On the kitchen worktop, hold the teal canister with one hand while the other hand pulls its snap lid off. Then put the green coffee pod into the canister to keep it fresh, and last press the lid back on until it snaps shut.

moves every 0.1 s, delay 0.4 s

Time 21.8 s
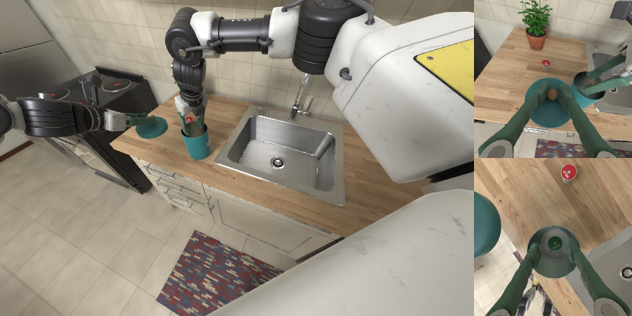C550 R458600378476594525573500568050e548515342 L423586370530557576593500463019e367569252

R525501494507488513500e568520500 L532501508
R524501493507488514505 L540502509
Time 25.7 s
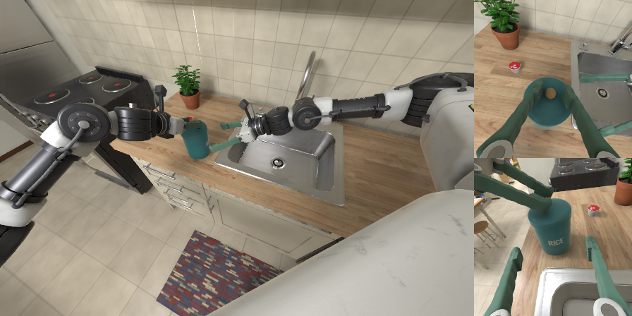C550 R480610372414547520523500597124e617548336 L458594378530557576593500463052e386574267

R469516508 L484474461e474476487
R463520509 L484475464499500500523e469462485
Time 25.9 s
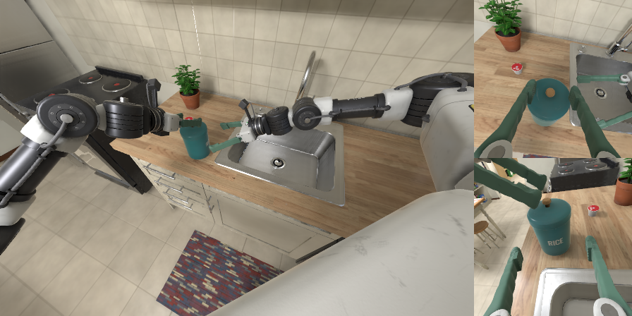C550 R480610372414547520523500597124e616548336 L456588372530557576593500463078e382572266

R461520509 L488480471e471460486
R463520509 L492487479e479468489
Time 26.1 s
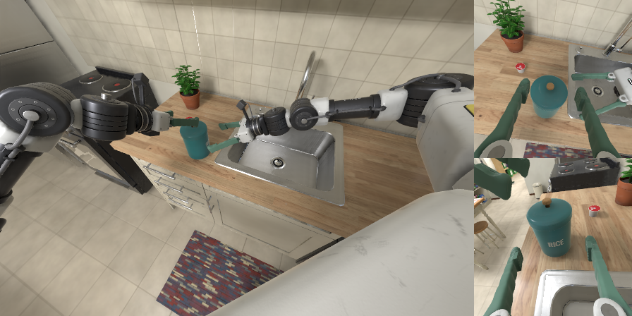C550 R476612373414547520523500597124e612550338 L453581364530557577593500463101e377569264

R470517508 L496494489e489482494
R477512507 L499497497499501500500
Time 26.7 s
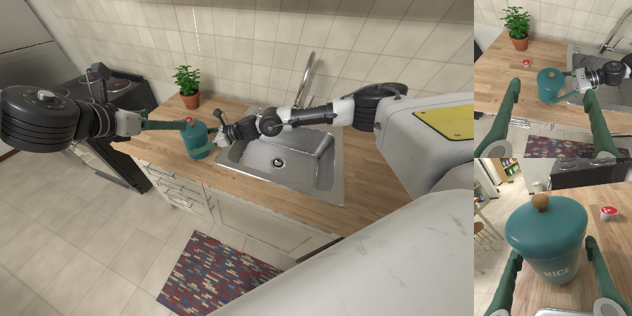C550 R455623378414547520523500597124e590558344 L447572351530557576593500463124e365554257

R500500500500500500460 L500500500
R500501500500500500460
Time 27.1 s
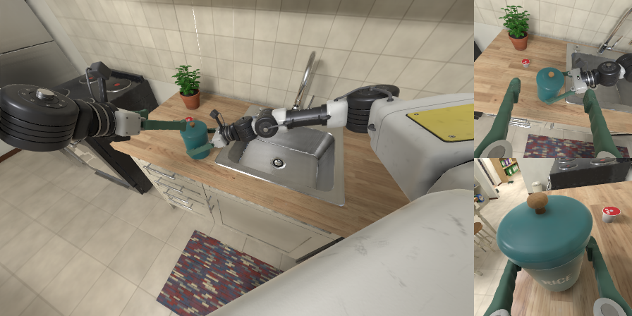C550 R454624379414547520523500597124e589559344 L447572351530557576593500463124e365554257

R500500500500500500490
R500500500500500500490
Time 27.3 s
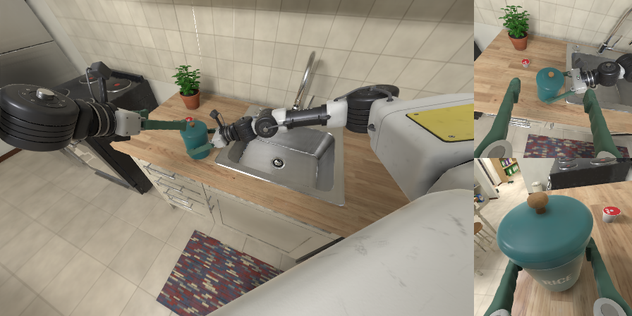C550 R454624378414547520523500597111e589559344 L447572351530557576593500463124e365554257

hold
hold
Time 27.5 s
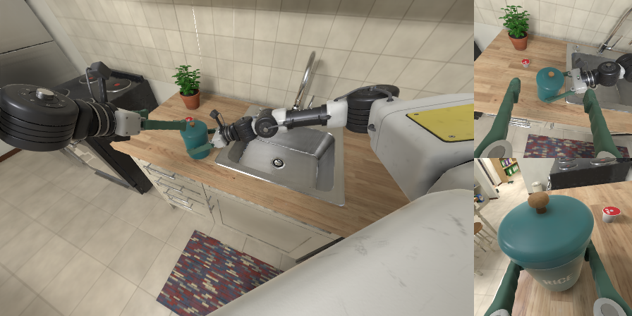C550 R454624378414547520523500597110e589559344 L447572351530557576593500463124e365554257

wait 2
R500493500
R498486501
R489482505
R481486509
R474492511
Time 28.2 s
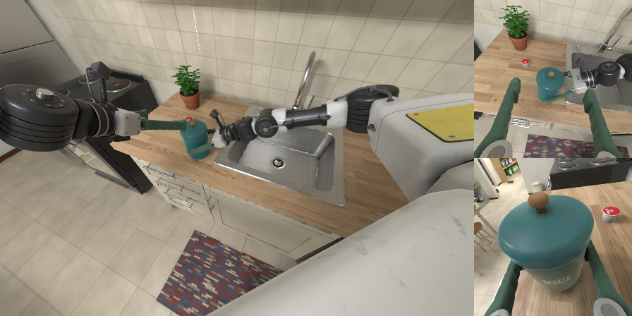C550 R454624378414547520523500597110e589558344 L447572351530557576593500463124e365554257

R471496513
R470499513
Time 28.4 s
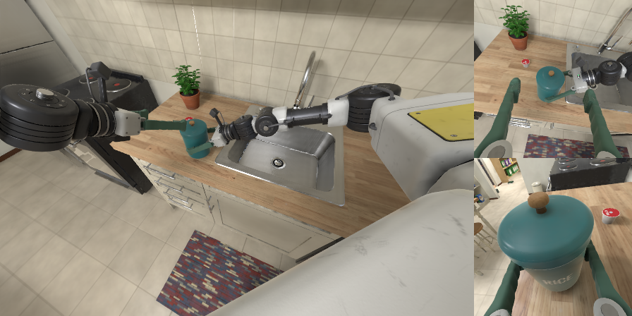C550 R453620379414547520523500597110e588556344 L447572351530557576593500463124e365554257

R471499513
R475502510501501500500
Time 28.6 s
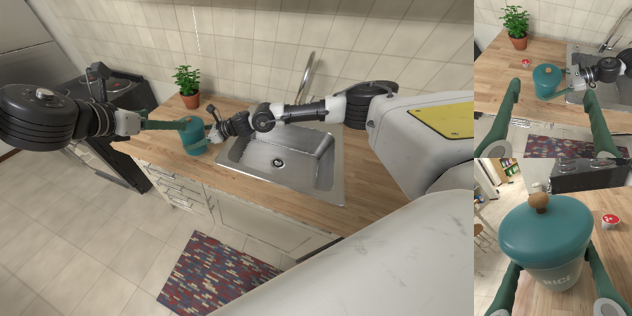C550 R448618381414547520523500597110e583556345 L447572351530557576593500463124e365554257

R480506508
R488511505
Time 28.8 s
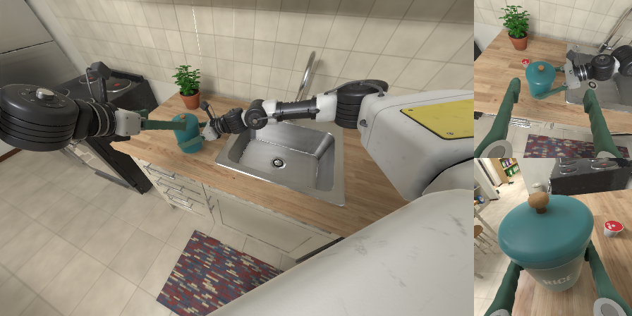C550 R442618384414547520523500597110e576556346 L447572351530557576593500463124e365554257

R496512502
R501511500
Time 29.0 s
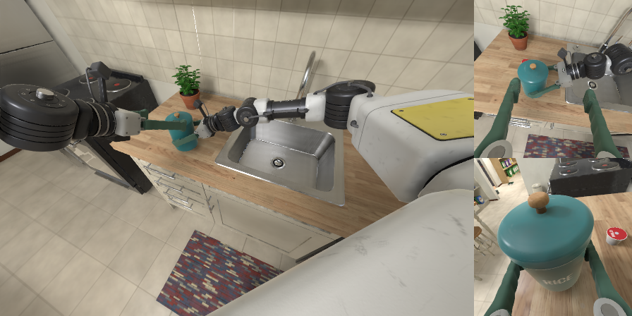C550 R436618386414547520523500597110e569557345 L447572351530557576593500463124e365554257

R501507500
R500504500
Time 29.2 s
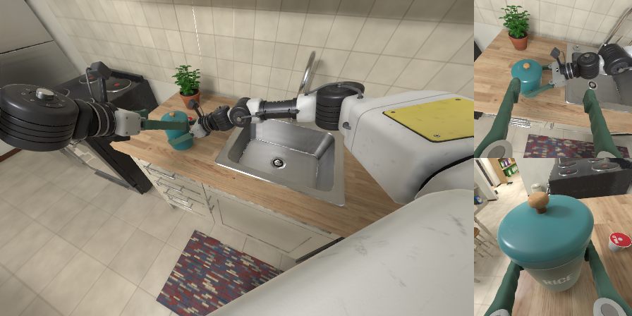C550 R432620388414547520523500597110e565559345 L447572351530557576593500463124e366554257

hold
hold
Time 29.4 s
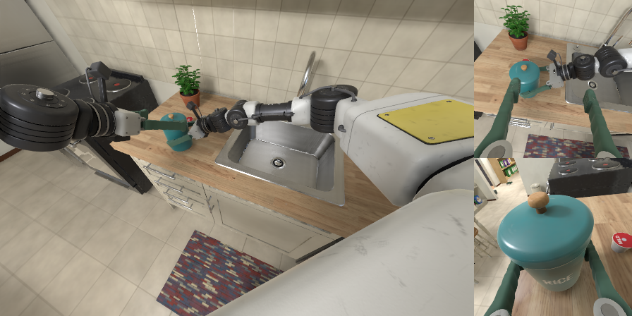C550 R431622388414547521523500597110e565560344 L447572351530557576593500463124e365554257

R500501499500500500514
hold
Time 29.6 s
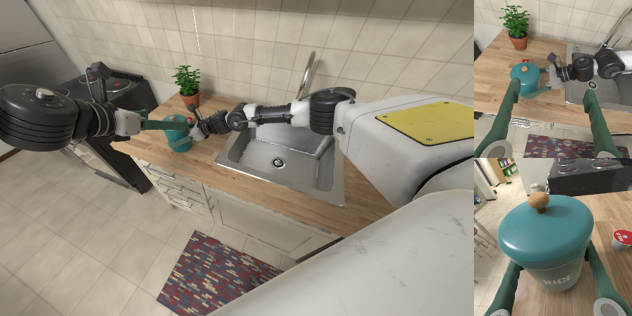C550 R431624388414547521523500597110e564561344 L447572351530557576593500463124e365554257

hold
R500500500
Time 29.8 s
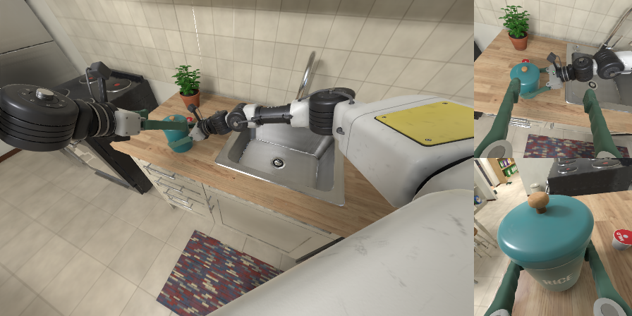C550 R431624388414547521523500597110e564561344 L447572351530557576593500463124e365554257

hold
hold
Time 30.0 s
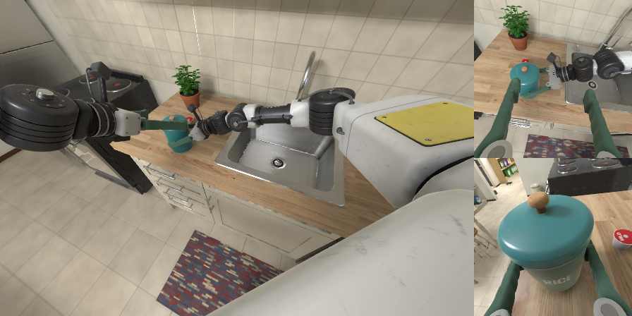C550 R431624388414547521523500597117e564561344 L447572351530557576593500463124e365554257

R505497499
R514492497
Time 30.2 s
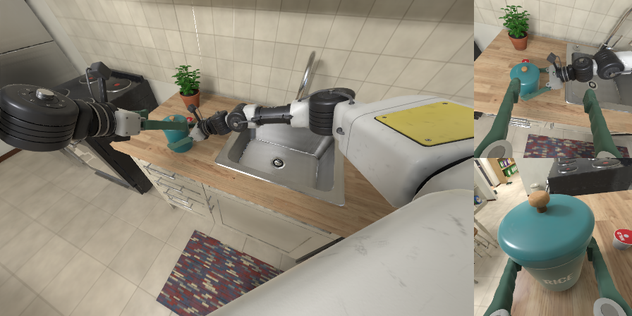C550 R431624388414547521523500597124e564561344 L447572351530557576593500463124e365554257

R525486495
R535482492
R540479490e543481502
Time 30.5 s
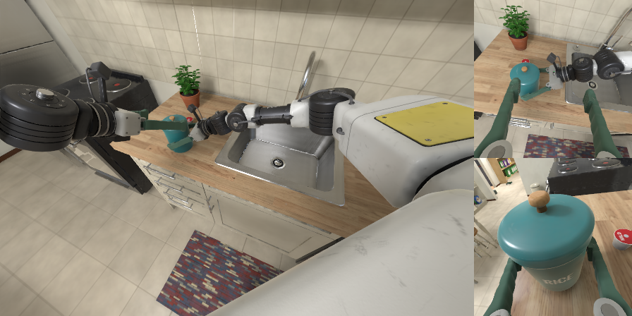C550 R432624388414547521523500597124e565561344 L447572351530557576593500463124e365554257

R540478491e543480500
R534480492
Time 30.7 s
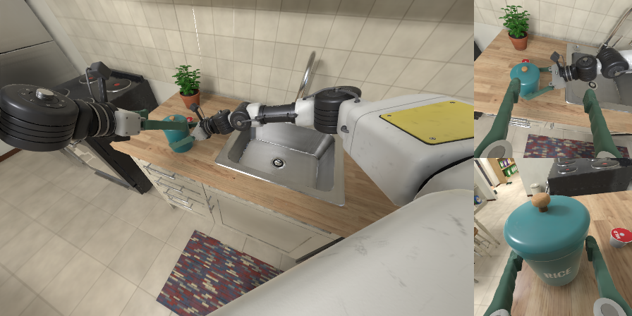C550 R437621387414547521524500597124e571559345 L447572351530557576593500463124e366554257

R526487493
R515491496
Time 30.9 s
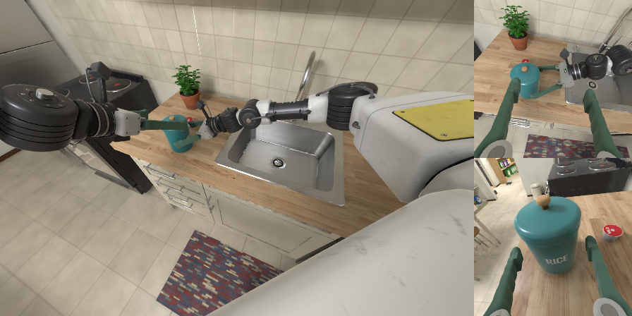C550 R445617385414547521524500597124e581555346 L447572351530557576593500463124e365554257

R506496498
hold
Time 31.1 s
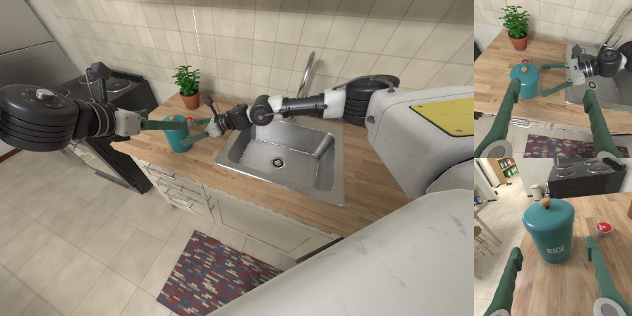C550 R453612383414547521524500597124e589552345 L447572351530557576593500463124e365554257

L499500500
hold
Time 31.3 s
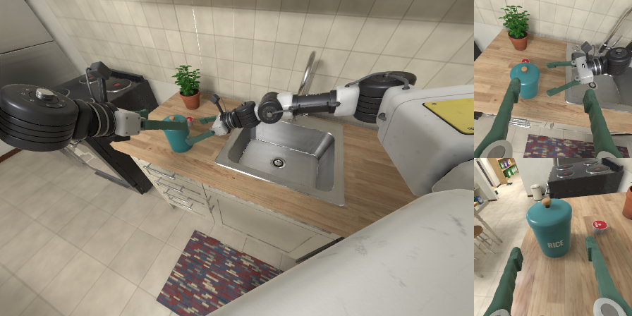C550 R457610382414547521524500597124e593550345 L447572351530557576593500463124e365554257

R500500500
hold
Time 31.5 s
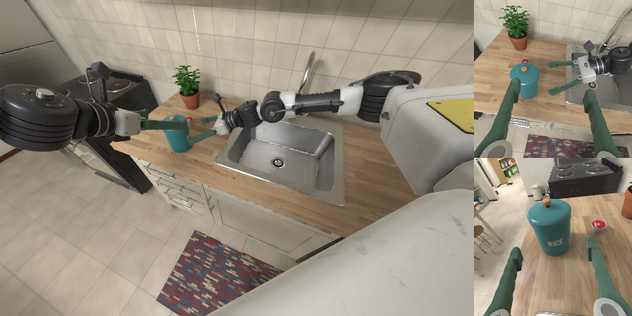C550 R457610382414547521524500597124e594550344 L447572351530557576593500463124e365554257

hold
hold
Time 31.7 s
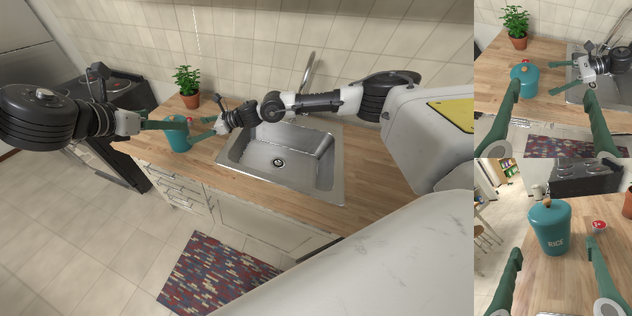C550 R457610382414547521524500597124e594550344 L447572351530557576593500463124e365554257

hold
hold
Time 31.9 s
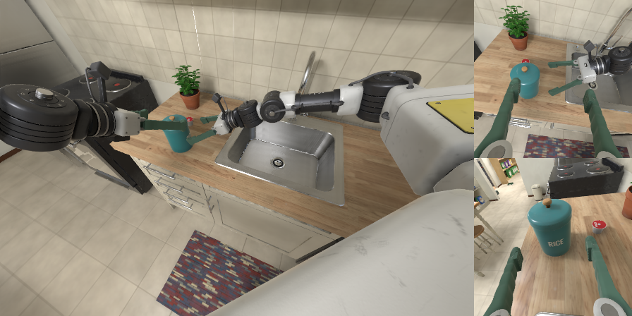C550 R457610382414547521523500597124e594550344 L447572351530557576593500463124e365554257

hold
hold
